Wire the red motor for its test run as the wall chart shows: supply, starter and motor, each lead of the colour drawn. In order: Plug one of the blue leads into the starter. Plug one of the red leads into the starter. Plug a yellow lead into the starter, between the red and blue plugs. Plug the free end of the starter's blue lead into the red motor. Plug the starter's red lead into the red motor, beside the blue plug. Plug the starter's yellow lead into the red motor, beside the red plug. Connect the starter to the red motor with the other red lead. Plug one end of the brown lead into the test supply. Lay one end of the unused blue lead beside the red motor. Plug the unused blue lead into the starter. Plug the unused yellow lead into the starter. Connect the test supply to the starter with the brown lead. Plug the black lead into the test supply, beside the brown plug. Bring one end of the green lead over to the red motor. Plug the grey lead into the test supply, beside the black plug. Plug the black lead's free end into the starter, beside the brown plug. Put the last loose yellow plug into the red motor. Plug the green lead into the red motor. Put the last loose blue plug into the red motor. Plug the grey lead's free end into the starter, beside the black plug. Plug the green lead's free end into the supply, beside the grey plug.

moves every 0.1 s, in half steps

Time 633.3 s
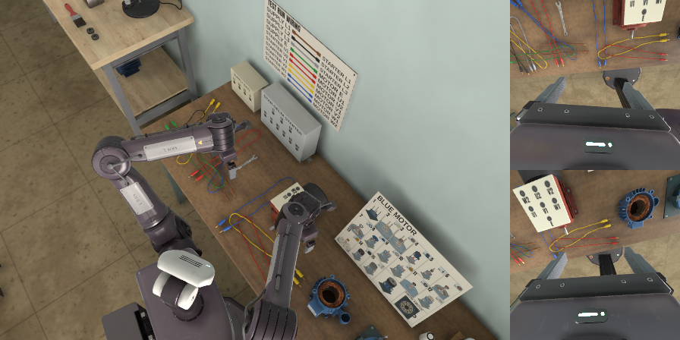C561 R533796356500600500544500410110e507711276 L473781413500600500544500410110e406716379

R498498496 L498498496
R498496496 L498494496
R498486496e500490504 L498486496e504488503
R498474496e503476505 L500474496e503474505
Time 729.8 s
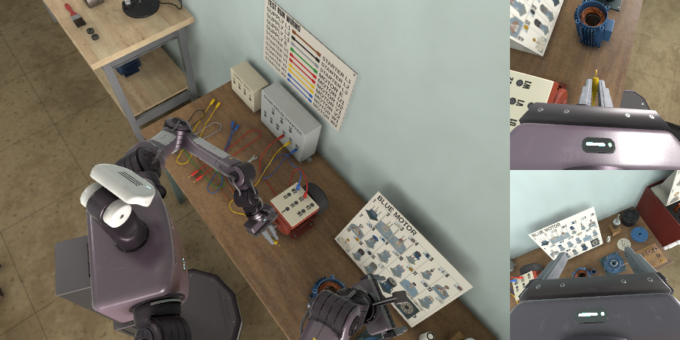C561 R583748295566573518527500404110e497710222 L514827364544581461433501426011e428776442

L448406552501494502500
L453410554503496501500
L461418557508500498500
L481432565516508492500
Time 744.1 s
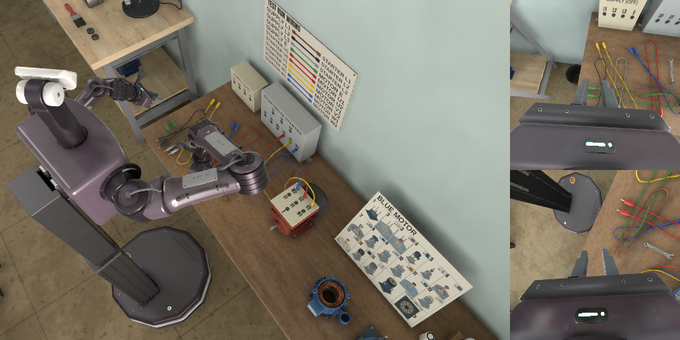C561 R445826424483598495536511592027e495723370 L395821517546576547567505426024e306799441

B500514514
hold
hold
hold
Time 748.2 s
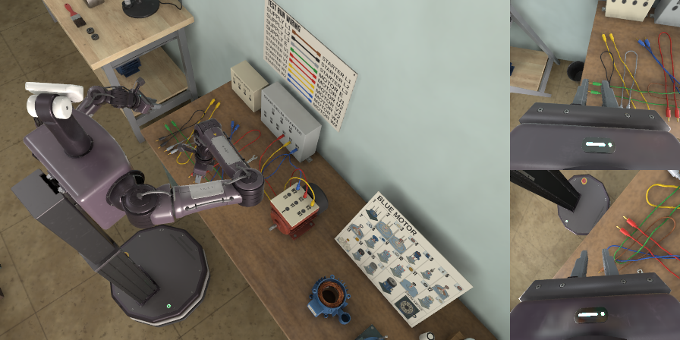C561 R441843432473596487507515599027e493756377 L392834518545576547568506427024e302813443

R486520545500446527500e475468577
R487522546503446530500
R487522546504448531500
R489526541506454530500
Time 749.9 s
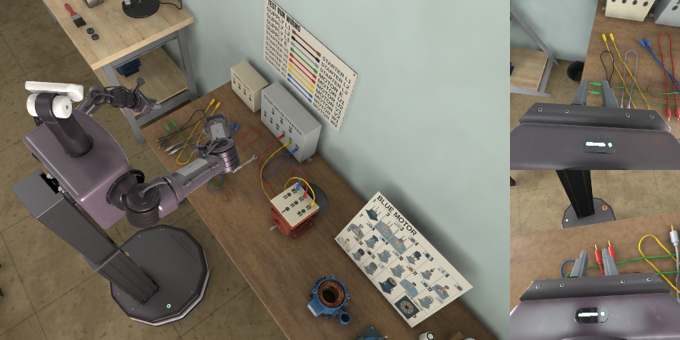C561 R437869450453583469445500584027e472766410 L392835518545576547568506427024e302813442

R493542504
R494544501
R495536498
R499522498
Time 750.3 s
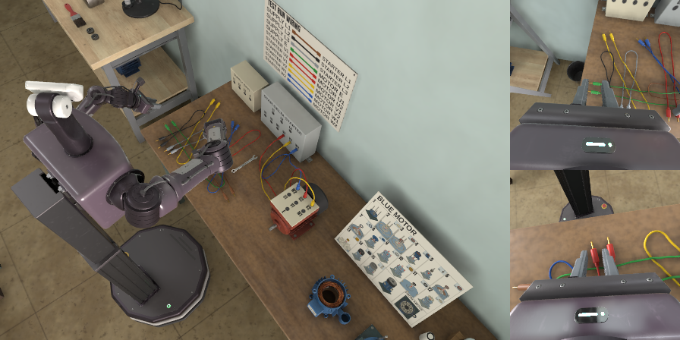C561 R435878451452582469445500584027e466772413 L392835519545576547568505427024e302813442

R501510497
hold
hold
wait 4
R500498496
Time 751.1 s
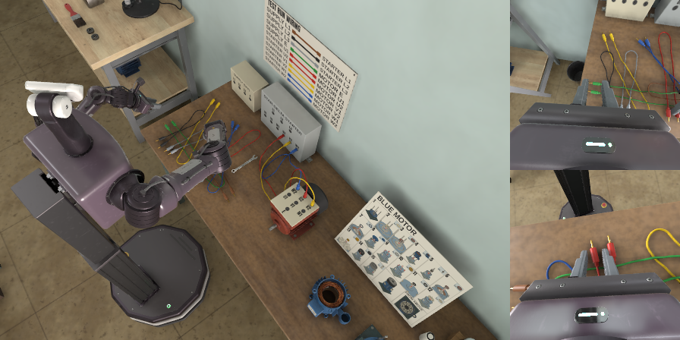C561 R435880451452582469445500584027e466773413 L392835518545576547568505427024e302813442

hold
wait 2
R498498496500500500473
hold
hold
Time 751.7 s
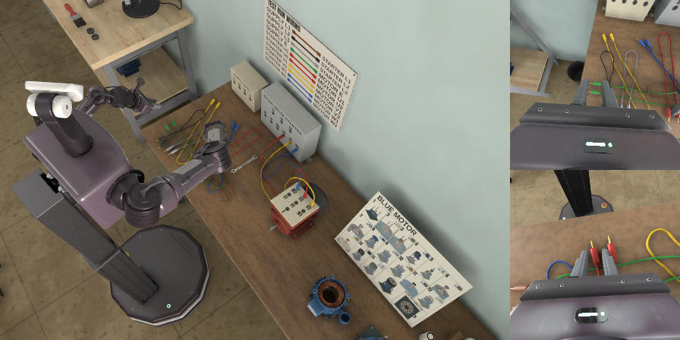C561 R435879451452582469445500584019e466773413 L392835518545576547568505427024e302813442

hold
hold
hold
R500496496
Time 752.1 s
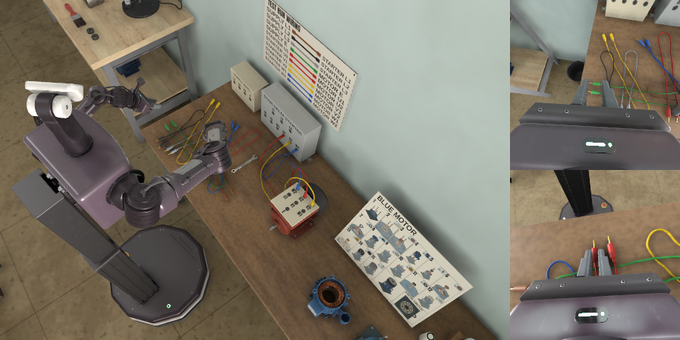C561 R435879451452582469445500584011e466773413 L392835518545576547568505427024e302813442

R500490496
R502480495 L500498496501502502500
R503470492 L504498494502504504500
R501466488 L509498487503512510500
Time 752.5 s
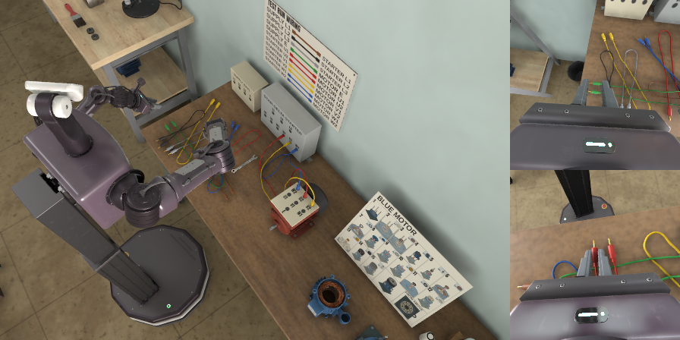C561 R436875450453583469445500584011e469770412 L392835518545576547565508425024e302813443

R496470482 L514498478503522521500
R493476481499502498500 L515498477505526524500e527502569
R493488481 L515500477505526524500e518488582
R492494484 L515500477504526522500e509472596
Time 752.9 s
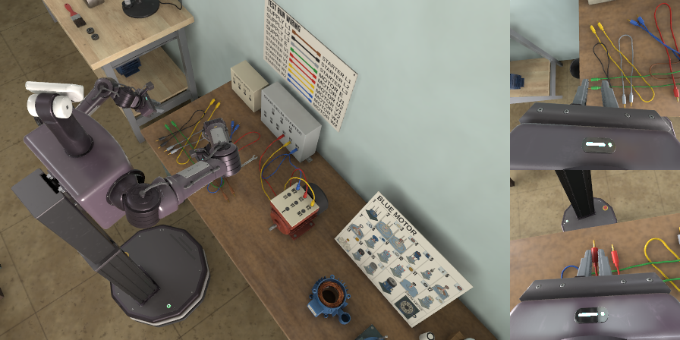C561 R434871446453583469446501584011e474768408 L396834513539582542547521414024e306812456

R492494484500502500500 L515496477503528521500e494440623
R492496484 L514498475502528521500e487410638
R492496484 L513500476502528521500e500400627
R491498482499500498500 L513498476502528521500e517404607
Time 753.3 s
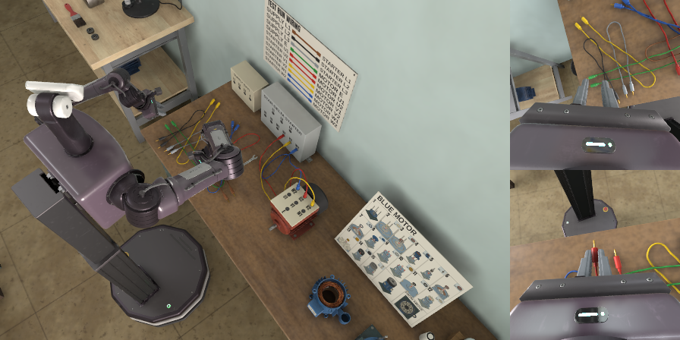C561 R432870443453583470447501585011e477767405 L399835509534587536524529407024e304795483

R494498483501502497500 L513498476501528520500e530410588
R494496483 L514498475501528520500e538420573
R491498482 L515498472499530521500e545432560
R491498482499502498500 L515496472498532519500e549432550
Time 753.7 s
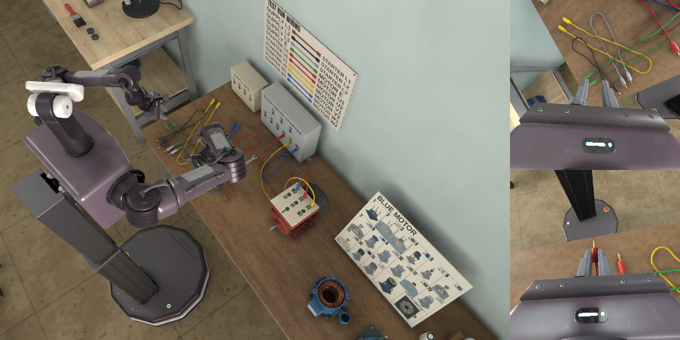C561 R431870440454584470448501585011e479767402 L402834504527592530498531405024e312777500

R491498482 L516496474499534521500e552438543
R489496478499502498500 L518496469498540523500e563440538
R488496475 L522498463497548526500e572440534
R486498471499502498500 L527498460495554527500e582442527
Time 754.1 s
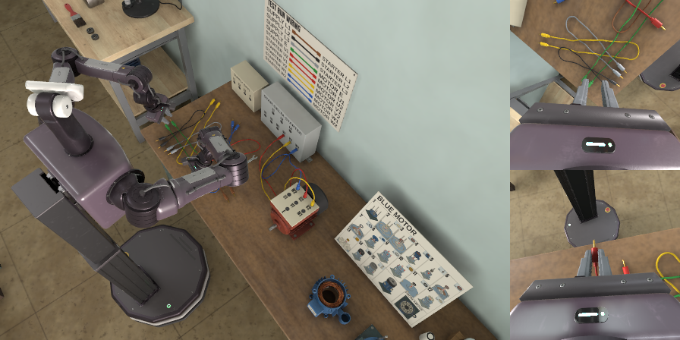C561 R428869436454584470449503586011e481768399 L407834497518596521462526411024e325763508

R483498466499504498500 L528498457492558529500e583450519
R479500461501504497500 L526502454489562528500e585456510
R476502456501504497500 L526506454488562526500e580456505
R474504451498504496500 L526508454486562522500e584450499
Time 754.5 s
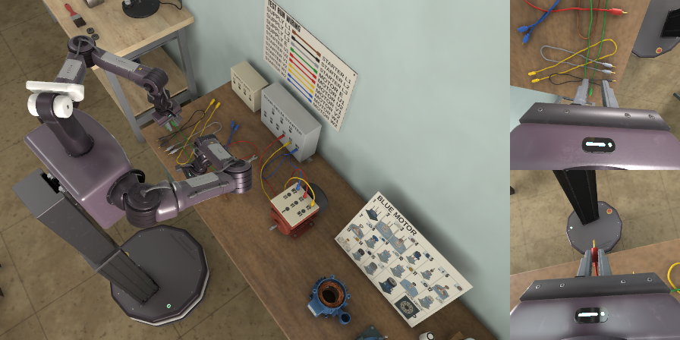C561 R424870427455585472452504588011e484769393 L413836488504600507422507438024e343752511

R473504449498504496500 L528510453483562520500e581448492
R472506447500506496500 L526512454479564517500e582450482
R470506448500506496500 L526512454478564515500e577466480
R471506450498504496500 L524512455478562513500e572492478
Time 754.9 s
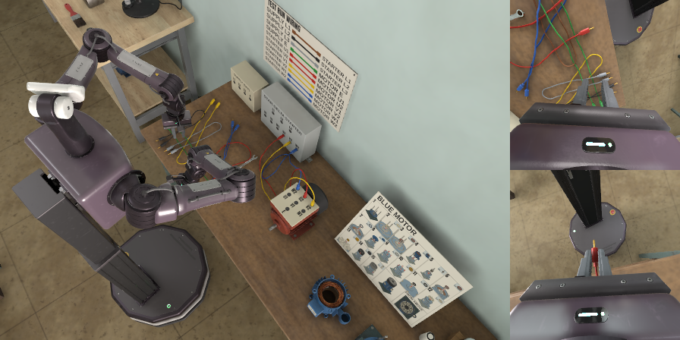C561 R417871416457586473456506590011e486772387 L419838478490599493402489483024e360742508

R473504453499504498500 L524516455474560511500
R478504460499504498500 L522528458473556509500
R483502470499504498500 L521536461474552506500
R489502481 L521546461475550503500
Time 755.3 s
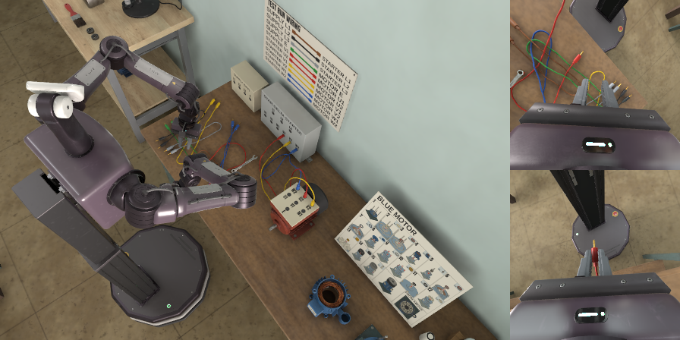C561 R413872409457586473458507591011e487773383 L424844470479596481404483523024e374745503

R495500489 L517556463474546502500
L516562465474544502500
L515564468475542499500
R497500499 L514558469477536498500
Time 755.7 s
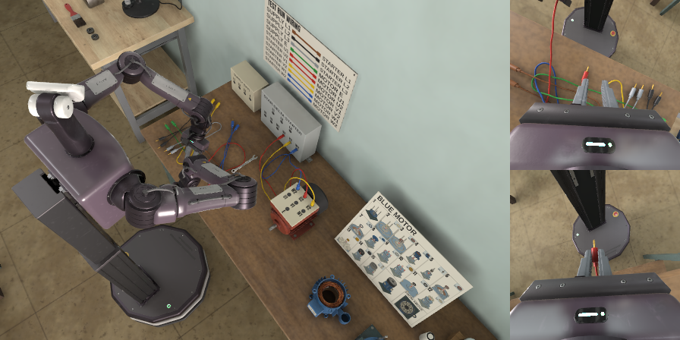C561 R413872408457586473459507591011e487774382 L428858462469591471418490557024e387754494

L512550474479530499500
L508538480483522497500
L505524487489516496500
L501510493495508498500
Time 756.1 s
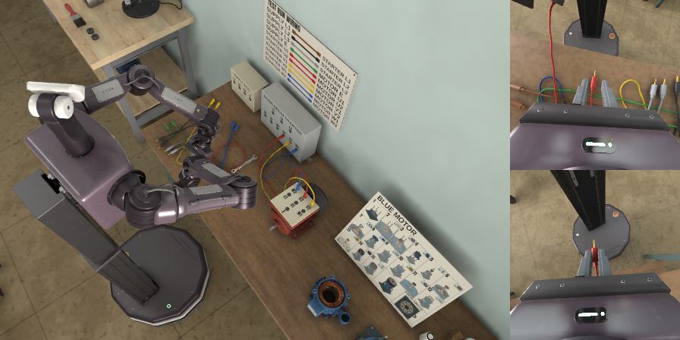C561 R413873408457586473459507591011e487774382 L431867458464587466430500572024e395761485

L499502498
hold
hold
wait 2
R498498501501500497500
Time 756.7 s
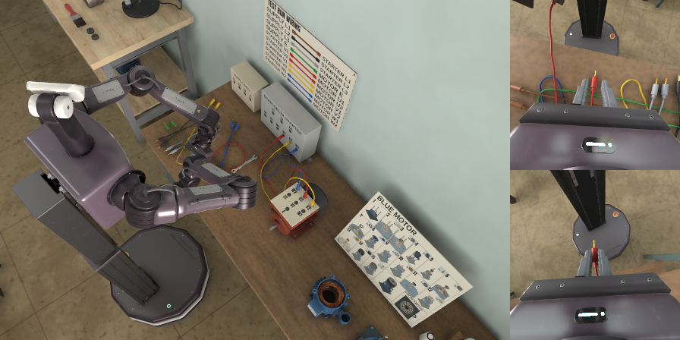C561 R413873408458587473459507591011e487774382 L431867457464586465431500572024e395761485

R496500502 L493498499
R496500502500500500500
hold
R497498499
hold
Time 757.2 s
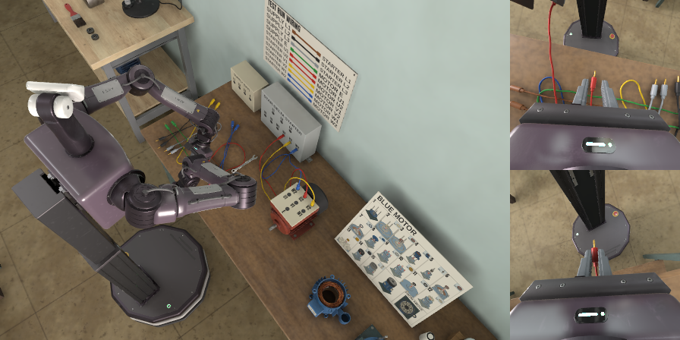C561 R412873408458587474459508591011e487774382 L430867457464587465431500572024e395761485

L497504499
L496522495
L496538491
L494544492
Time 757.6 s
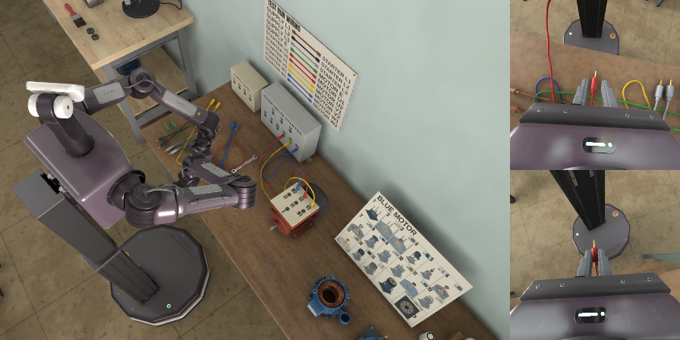C561 R412872408458587474459507591011e487774382 L430872457464586465431500572024e396764483

L495542494502500499500
L496532495
L495520498
L495510498
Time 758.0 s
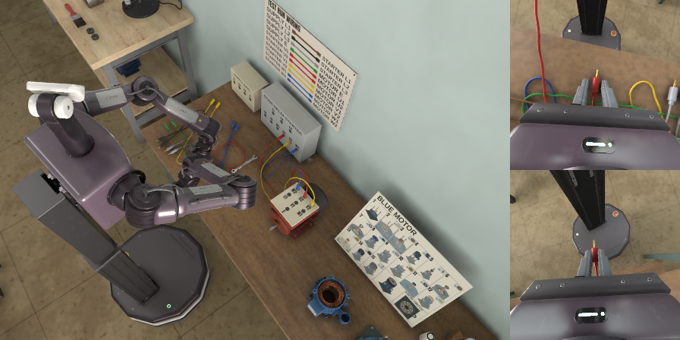C561 R412872408458587474459507591011e487774382 L430880456464587466431500572024e396770480

hold
hold
L497500499500500500476
hold
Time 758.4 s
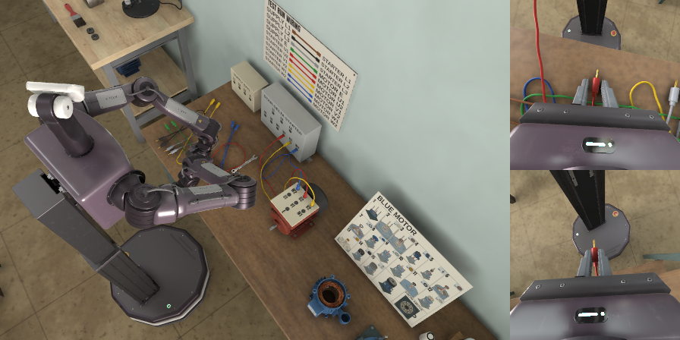C561 R412873408458587474459507591011e487774382 L430880456464587466431500572024e397770479

hold
hold
hold
hold
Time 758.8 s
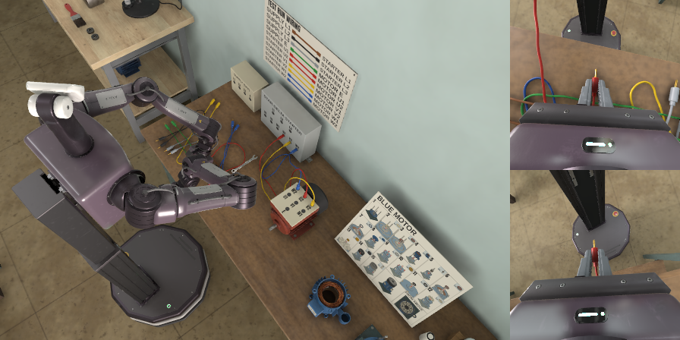C561 R412873408458587474459507591011e487774382 L430880456464587466431500572012e397770479

L495498498
L492494497
L487486495502498499500
R499500498 L476480492504494498500
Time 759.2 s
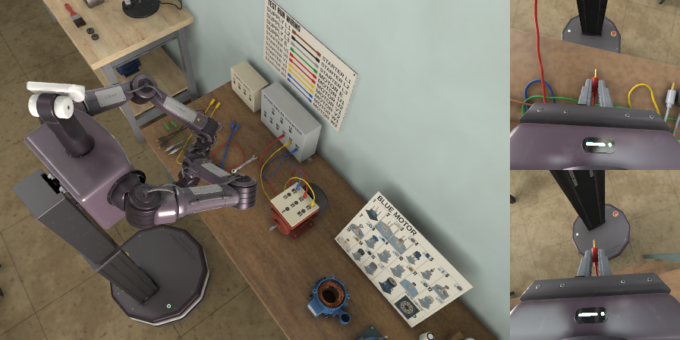C561 R413873408458587474459507591011e487774382 L428878455465587466430499571012e395769482

R499500498500502500500 L463478489504490498500
R498500496 L453482485505488497500
R498498496500502500500 L444486481507484496500
R498500496 L438492477507482496500
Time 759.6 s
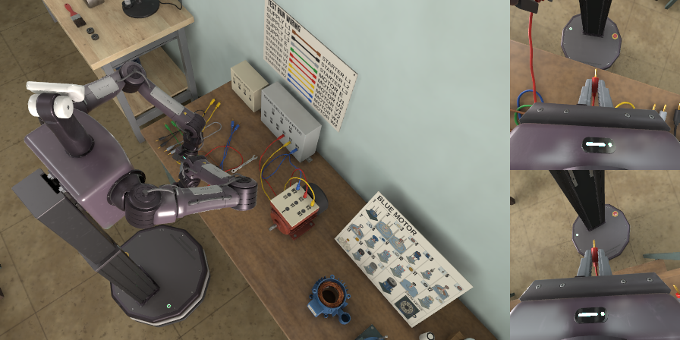C561 R413873407457587474460507591011e487774381 L417875451471590467423498563012e384766493

R500500496500502500500 L434494474506482495500
R500500496499504498500 L434496474506482495500
R500500496 L435496476506480495500
R501500497500502500500 L435496476506480495500
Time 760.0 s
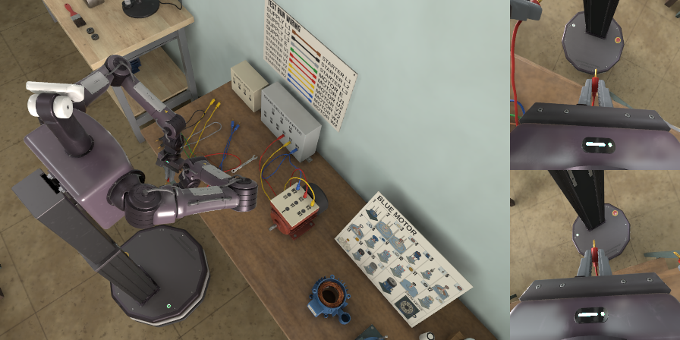C561 R413873407457587475462508592011e488774380 L403874446479593468414498551012e369767502

R501500497 L437496475505482496500
R500500496500502500500 L442496477505484496500
R500500496 L451498482505484497500
R500500496502502499500 L464498486502488499500
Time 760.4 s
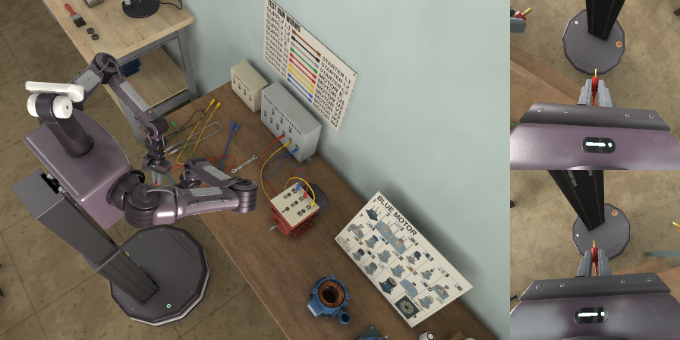C561 R413873406457587475463508593011e488774379 L391874442486594469408499540012e357768506

L478498491502494499500
L490498494
L496500497500500500500
hold
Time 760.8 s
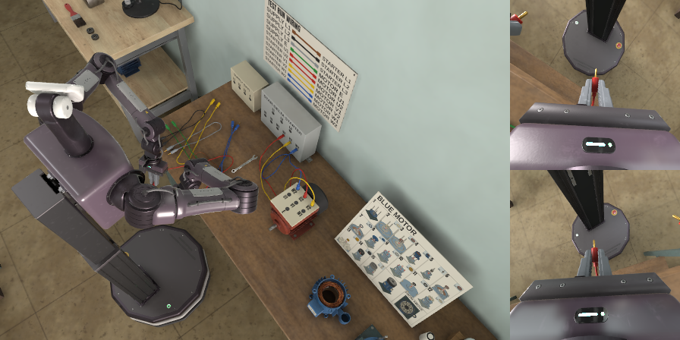C561 R413873406457587476463507593011e488774378 L389873441487594469408499538012e354769507

hold
hold
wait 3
L502500499 B498500500
B489502500
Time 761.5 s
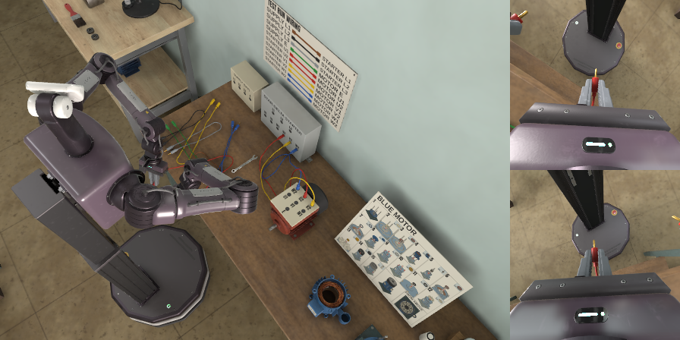C561 R413873406457587476463507593011e488774378 L389874441486594469408499538012e354769507

B475504500
B461507501
B451508501
B446509500
